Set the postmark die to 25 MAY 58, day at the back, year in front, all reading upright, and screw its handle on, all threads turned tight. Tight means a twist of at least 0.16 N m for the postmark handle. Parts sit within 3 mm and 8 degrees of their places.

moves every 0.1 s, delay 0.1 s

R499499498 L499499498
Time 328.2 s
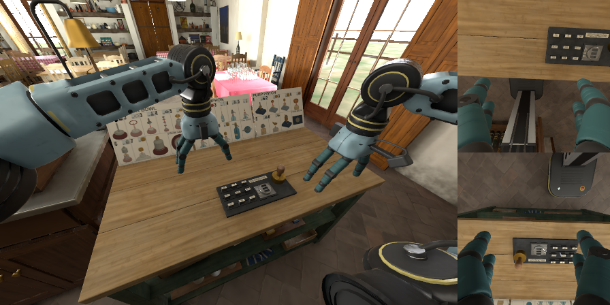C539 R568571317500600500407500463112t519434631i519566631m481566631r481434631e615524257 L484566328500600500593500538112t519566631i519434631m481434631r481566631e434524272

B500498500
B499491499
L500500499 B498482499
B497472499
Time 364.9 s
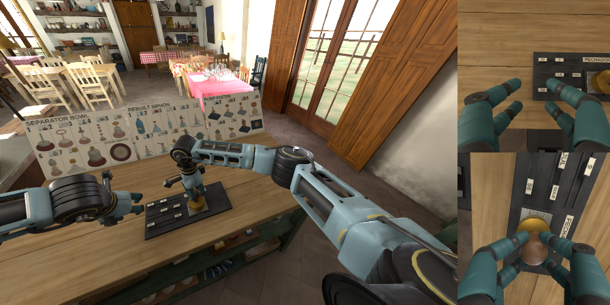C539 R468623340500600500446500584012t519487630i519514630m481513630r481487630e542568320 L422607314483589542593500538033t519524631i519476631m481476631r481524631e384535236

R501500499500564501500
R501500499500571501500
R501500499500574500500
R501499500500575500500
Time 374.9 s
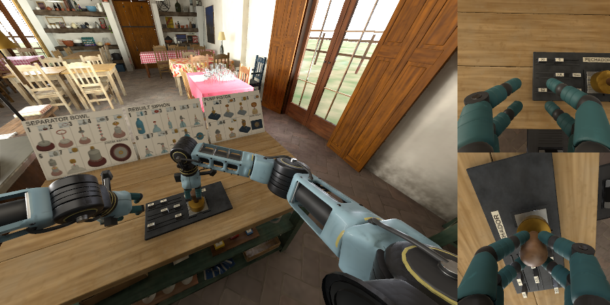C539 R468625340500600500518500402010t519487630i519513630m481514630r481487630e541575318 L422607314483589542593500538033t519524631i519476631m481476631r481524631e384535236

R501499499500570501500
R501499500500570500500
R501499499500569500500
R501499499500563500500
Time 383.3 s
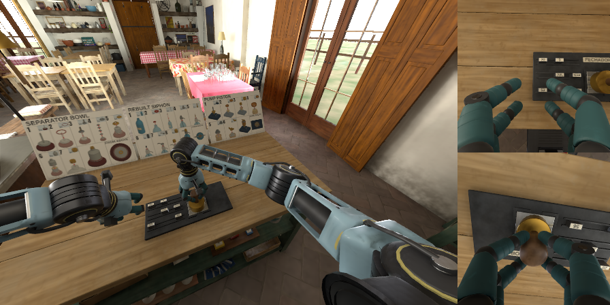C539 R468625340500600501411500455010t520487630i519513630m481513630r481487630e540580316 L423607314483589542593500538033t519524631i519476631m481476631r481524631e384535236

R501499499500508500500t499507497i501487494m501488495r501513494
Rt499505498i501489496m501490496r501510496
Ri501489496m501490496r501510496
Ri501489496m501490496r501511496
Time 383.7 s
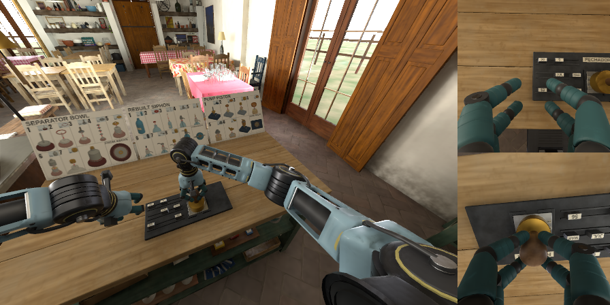C539 R468625340500600500404500471011t519487630i519513630m481513630r481486630e540581315 L422607314483589542593500538033t519524631i519476631m481476631r481524631e384535236

Rt499503499i501495498m501495498r501505498
R502499499500499500500t500501500i500500499m500499500r500501500
Rt500498500i500502500m500502500r500498500
Rt500496500i500504500m500504500r500496500
R501499499500495500500t500492500i500507500m500507500r500493500
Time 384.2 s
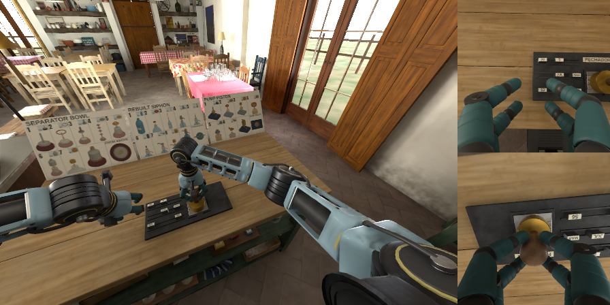C539 R468625340500600500404500471015t519485630i519516630m481515630r481485630e540581315 L422607314483589542593500538033t519524631i519476631m481476631r481524631e384535236

R501499499500487500500t499491500i500508500m500508500r500492500
R501499500500484500500t499495501i500506501m500507501
R501499500i500502501m500503501r500497501
R501499500500493500500
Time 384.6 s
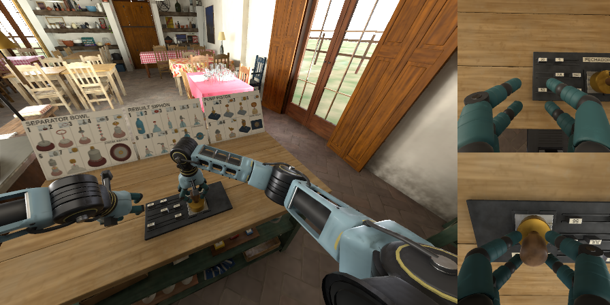C539 R468625340500600500409500459031t519477631i519523631m481523631r481477631e540580316 L422607314483589542593500538033t519524631i519476631m481476631r481524631e384535236

hold
hold
hold
Rt500505500i500495500m500494500r500506500
R501499499500501500500
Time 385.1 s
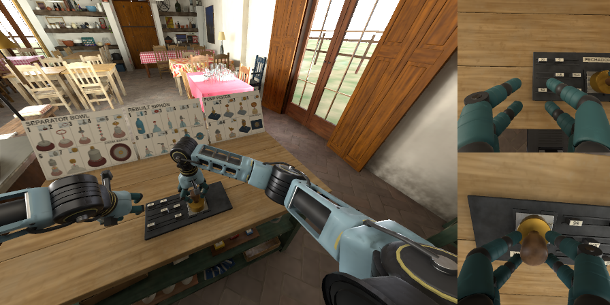C539 R468625340500600500410500456030t518477631i519523631m481524631r481476631e540580316 L422607314483589542593500538033t519524631i519476631m481476631r481524631e384535236

Rt500505500i500495500m500494500r500506500
R501500499500502500500t500505500i500495500m500494500r500506500
R501500499500509500500t500501500i500498499m500497499r500503499
R501500499500515500500t500505498i500491497m500491497r500509497
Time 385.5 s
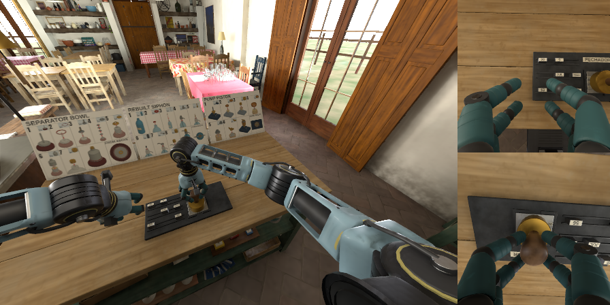C539 R468625340500600500410500456019t518483631i519518631m481517631r481483631e540580316 L422607314483589542593500538033t519524631i519476631m481476631r481524631e384535236

R501499499500514500500t500509496i500485494m500484493r500515493
Rt500512495i500482492m500481491r500518492
R501499499501504501500m500483492
Ri500484493
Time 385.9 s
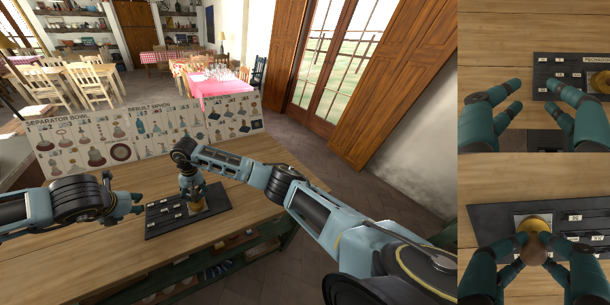C539 R468625340500600500405500469012t519486630i519514630m481513630r481487630e540581315 L423607314483589542593500538033t519524631i519476631m481476631r481524631e384535236

Rm500484493
R501498499500500500500
Rt500504499i500492497m500492497r500509497
Rt500499500i500500499m500500499r500499500
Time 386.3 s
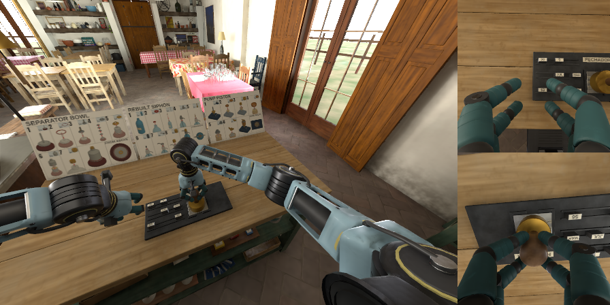C539 R468625340500600501405500470011t519487629i519514630m481513630r481487630e540581315 L422607314483589542593500538033t519524631i519476631m481476631r481524631e384535236

Rt500498500i500502500m500502500r500498500
Rt500496500i500504500m500504500r500496500
R501499499500493500500t500494500i500506500m500507500r500493500
R501499499500483500500t499492501i500507501m500508501r500492500
R502500500500467500500t499495501e500498501
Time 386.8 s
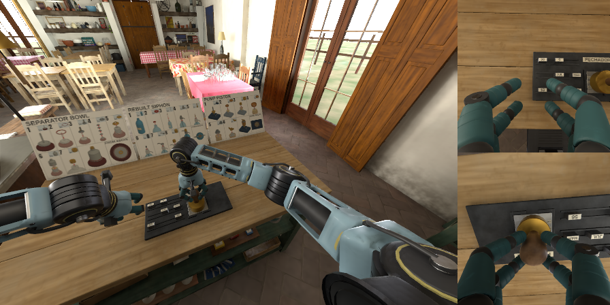C539 R468625340500600501405500469020t519482630i519518630m481518630r481482631e540581316 L422607314483589542593500538033t519524631i519476631m481476631r481524631e384535236

R502500500500451500500m500503501r500497501
R501500500500438500500r500499500
R501499499501431500500
R501499499501429500500
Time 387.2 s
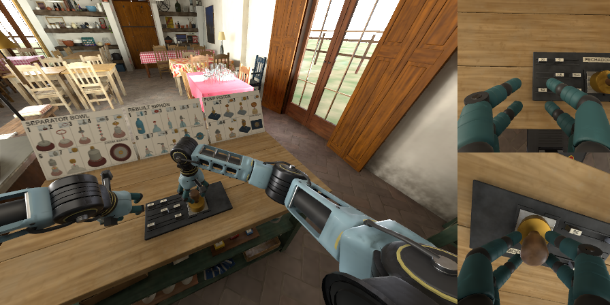C539 R468625340500600500429500430030t518477631i519523631m481523631r481476631e540579316 L422607314483589542593500538033t519524631i519476631m481476631r481524631e384535236

R501499499501428500500
R501499499500428499500
R501499499500428499500
R501499499500428499500
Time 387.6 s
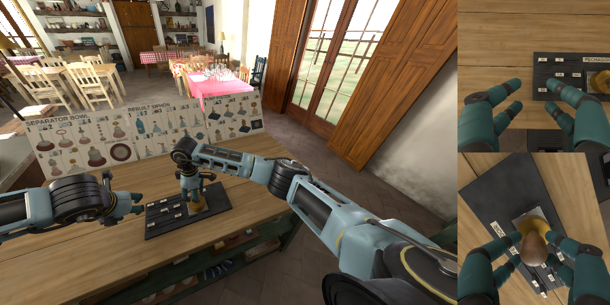C539 R468625340499600501499501400030t518477631i519523631m481524631r481476631e541576318 L422607314483589542593500538033t519524631i519476631m481476631r481524631e384535236

R501499499500428500500
R501499499500428500500
R501500499500427500500
R501499499500427500500
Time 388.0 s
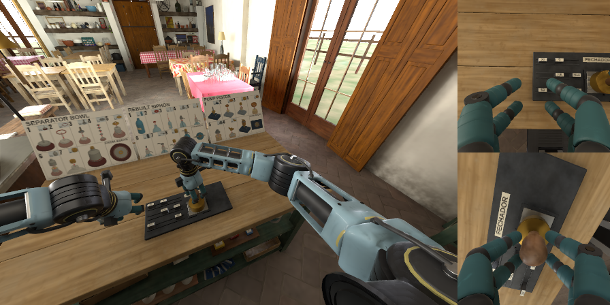C539 R468625340500600500571500430030t518477631i519523631m481524631r481476631e542573319 L422607314483589542593500538033t519524631i519476631m481476631r481524631e384535236

R501500500500428500500
R501499500500428500500
R501499500501428500500
R501499499500428500500
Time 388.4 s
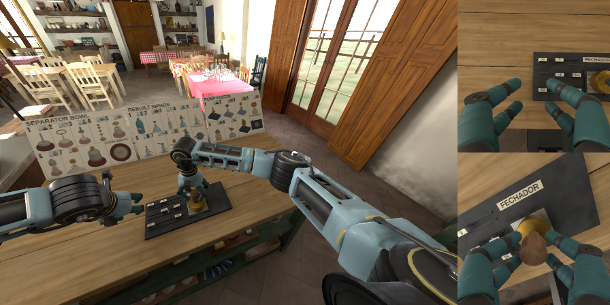C539 R468625340500600500600500502030t518477631i519523631m481524631r481476631e542570320 L422607314483589542593500538033t519524631i519476631m481476631r481524631e384535236

R502499499500428500500
R501499499500428500500
R501500499500428500500e500499500
R501499499500427500500
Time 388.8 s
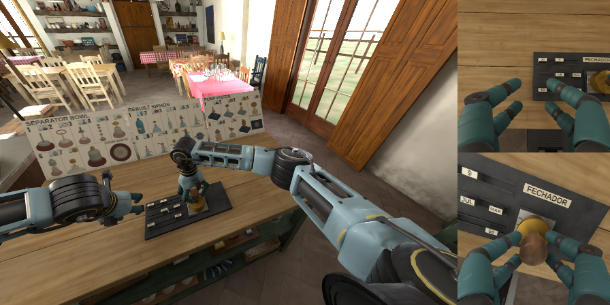C539 R468625340500600500575500566030t518477631i519523631m481524631r481476631e542568320 L422607314483589542593500538033t519524631i519476631m481476631r481524631e384535236

R501499499500427500500
R501499500500428500500
R501500500500428500500
R501500499500432500500
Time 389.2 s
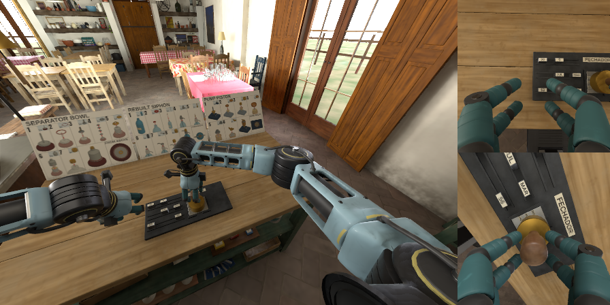C539 R468625340500600501495499600030t518477631i519523631m481524631r481476631e542567320 L422607314483589542593500538033t519524631i519476631m481476631r481524631e384535236

R501500499500440500500
R501499499500455500500
R501499499500473500500
hold
